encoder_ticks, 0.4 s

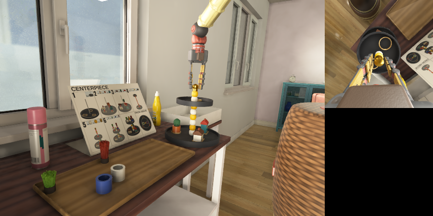R joints 32 31 22 72 0 55 -165, 613 -363 290, 0 0 -100, 73 68 0, 39. Torso joints 328. Base. Camera 198 611 361, 53 -83 -19, -84 -54 4
2413,2397,2301,2865,2051,2675,170,39,328,0,0,2048

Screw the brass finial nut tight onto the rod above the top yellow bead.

2413,2398,2301,2865,2051,2675,172,26,328,0,0,2048
